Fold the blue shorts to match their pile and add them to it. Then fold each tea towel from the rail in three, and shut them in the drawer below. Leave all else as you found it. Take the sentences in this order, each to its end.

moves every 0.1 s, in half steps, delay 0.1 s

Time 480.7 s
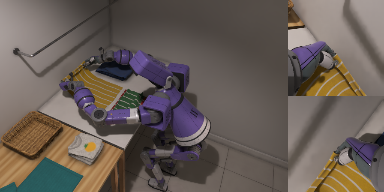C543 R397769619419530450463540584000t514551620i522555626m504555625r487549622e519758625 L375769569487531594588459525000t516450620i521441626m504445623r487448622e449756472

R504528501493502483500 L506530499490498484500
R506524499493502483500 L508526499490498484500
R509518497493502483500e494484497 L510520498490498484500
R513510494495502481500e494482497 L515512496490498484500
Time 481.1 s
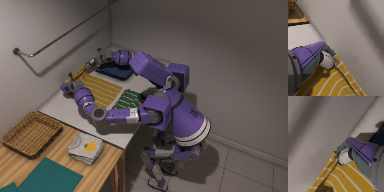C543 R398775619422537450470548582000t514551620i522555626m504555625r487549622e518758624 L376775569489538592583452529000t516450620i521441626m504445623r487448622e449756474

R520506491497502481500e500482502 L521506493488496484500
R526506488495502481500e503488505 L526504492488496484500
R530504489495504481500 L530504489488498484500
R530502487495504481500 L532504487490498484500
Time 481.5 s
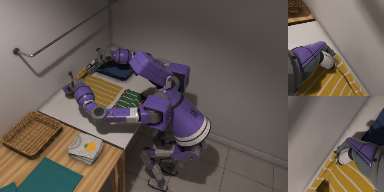C543 R403778617427546449479556580000t514551620i522556626m504555625r487549622e518754625 L381778568492547588575444536000t516450620i521441626m504445623r487448622e449753474

R533504485495502481500 L534504487490498484500
R533504485497502483500 L532504487488498486500e499482494
R531504485497502483500 L530504487488498486500
R526506486495502481500 L528506488488498484500
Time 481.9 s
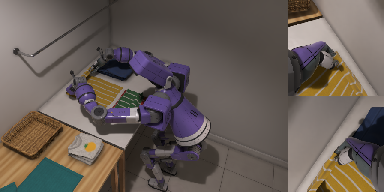C543 R409779614432553450488560579000t514551620i522556626m504555625r487549622e519753626 L388779565496553585569440541000t516450620i521441626m504445623r487448622e449751473

R526508488495502481500 L528508490488498484500
R526510486495502481500 L528510490488498484500
R526512488495502481500 L528512490488498484500
R526512486495502481500 L526510490488498486500
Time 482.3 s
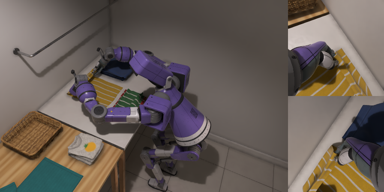C543 R415781611438560449497563577000t514551620i522556626m504554625r487549622e519751626 L394781562501560580561437547000t516450620i521441626m504445623r487448622e449749473

R524512488497502481500 L526510490490498486500
R522510489497500483500 L524510490490498486500
R520510491496500485500 L520510491492500489500
R515508492498500490500 L515508494493500491500
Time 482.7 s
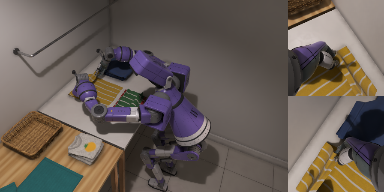C543 R421783608446566448506565575000t514551620i523556626m504554624r487549622e519751625 L400783560506566575553434553000t516450620i520441626m504445623r487448622e449749473

R511506494499500492500 L513508496493500493500
R507504495499500494500 L509506497495500495500
R505502497499500496500
L502502498500500498500
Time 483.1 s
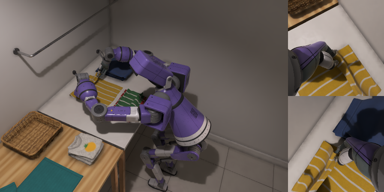C543 R424785607450568447511566574000t514551620i523556626m504554624r487549622e518751625 L403785559509569572550434556000t516450620i520441626m504446623r487448622e449748474

hold
L500500500
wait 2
R502504498500500498500 L502502498498500500500
R507506497499500496500 L505506497496500497500
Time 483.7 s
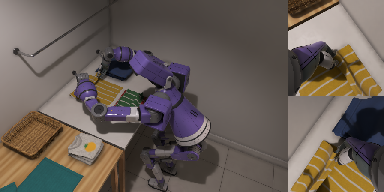C543 R424785607450568447511566574000t514551620i523556626m504554624r487549622e518751625 L403785558510569572550434556000t516450620i520441626m504446623r487448622e449749474

R509510495499502492500 L509510495495500495500
R513512494500502490500e496494497 L513512496493498495500
R513516492500502490500e500492500 L515514494493498493500
R515516494500500490500e500498500 L513514494493500493500
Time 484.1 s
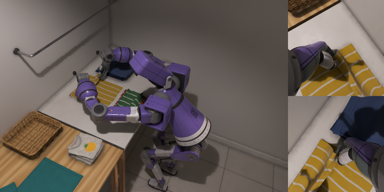C543 R426787605453571447515566574000t514551620i523556626m504554624r487549622e518750625 L405787557511571570548435559000t516450620i520441626m504446623r487448622e449749475

R515516492498500488500 L513516494493500493500
R513514492498500488500 L513514494493500493500
R513516492500502490500 L515516494491498493500
R513516494500502490500 L513514496493498493500
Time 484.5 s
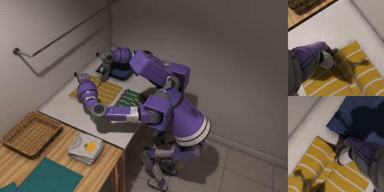C543 R430791604459574446521565573000t515551620i523556626m504554624r487549622e517751624 L408791556515574565543435563000t516450620i520441626m504446623r487448622e449750476

R511512494499500492500 L511510496495500495500
R509508495499500494500 L507508495496500497500
L504504499498500498500
hold
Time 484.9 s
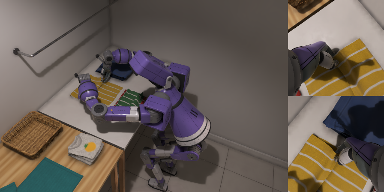C543 R432793603463576446525564573000t515551620i523556626m504554624r487549622e517751624 L410793555517576563541436565000t516450620i520441626m504446623r487448622e449750476

L500500500
Le500494498
hold
hold
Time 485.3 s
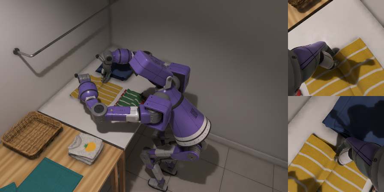C543 R432793603463576446525564573000t515551620i523556626m504554624r487549622e517751624 L410793555518576563541436565000t516450620i520441626m504446623r487448622e449749476

hold
L498498498t503478487
R502498502t503514492i497482492m501494497r500502500 Lt502486493i499519493m500504499r500498500
R501498504t502497501i498494497m500500499r500507500 L499496496t500502500i500509497m500499501r500495500
R501496504t501487504i499500499m500503501r500508500 L499496496t499514504i501502499m500496502r500493500
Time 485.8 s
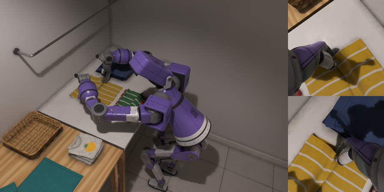C543 R432793603463576446525564573000t514551620i522556626m504554624r487549622e517751624 L410793555518576563541436565000t516450620i520441626m504446623r487448622e449749476

R501502504502500500500t502481504i500505499m500507501r500510500 L497498495t499518504i501498499m500493502r500493500
R501498504t501483504i500501499m501504501r500504500 L496498497t499515503i500499499m500495501r500497500
R502496502t500488502i500506500m500506501r500506500 L498496498t499510501i500495500m500495500r500495500
R502496502t500497500i500503500m500502500r500503500 L501496496t500502500i500498500m500498500r500498500
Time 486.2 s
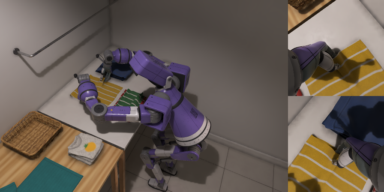C543 R432793604463576447525563573011t515534624i521559625m504560625r487559622e517751624 L410792554518576563541436565011t515466624i521440625m504440625r487440622e449749475

R502498502t500497500i500505500m500505500r500506500 L499498496t500503500i500495500m500496500r500495500
R501498504t500500499i500502500m500502499r500502500 L499498496t500501500i500497500r500497500
R501494506t500498500i500503500m500503500r500503500 L497494493498500502500t500502500i500497500m500497500r500497500
R503490507502500498500 L495492491496498501500t500502500r500498500
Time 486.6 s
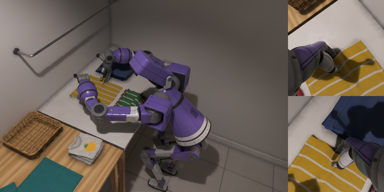C543 R433792604463576447525563573020t515529624i521564625m504564625r487565622e517751625 L409792553518576563541436565020t515471624i521436625m504436625r487435622e449749475

R505490507504500499500 L496492489496498501500
R505492507504500499500t500499500m500501500r500501500 L496492489496500501500i500499500m500499500
R505490509505502497500 L494490489495500503500
R503488509505502497500t500498500i500501500m500502500r500502500 L494488489495500503500t500501500i500498500m500499500r500499500
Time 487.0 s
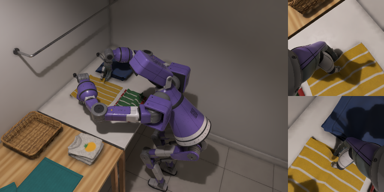C543 R434790606464578449526561575023t515528624i521566625m504566625r487566622e518749625 L408790550516578560541439568023t515472624i521434625m504434625r487433622e449747474

R499482506507500497500 L495482493493498503500m500499500
R497474506509500495500t500498500i500502500m500502500r500502500 L494474497491498505500t500502500i500498500m500498500r500498500
R497470506511502496500 L494470501489498504500
R497470504511502496500t500498500i500502500m500502500r500502500 L494470499489500504500t500502500i500498500m500498500r500498500
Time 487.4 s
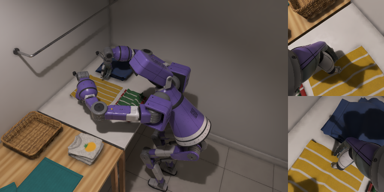C543 R434786608465581453528557577026t515526624i521567625m504568625r487568622e516747624 L407786549514581557542443571026t515473624i521432625m504433625r487432622e449745475

R497472506511502496500m500501500 L494470499489498504500t500502500
R495472503509502495500 L494472499491498505500
R498484502
L500496500
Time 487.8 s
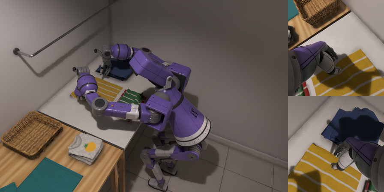C543 R433780609467585459531550581029t515525624i521569625m504569625r487570622e513742621 L406780549510585551543450575030t515475624i521431625m504431625r487430622e449741479

R500500500
hold
R500500500502498500500 L500498502498500500500
R498500500504496501500 L498498502498504502500
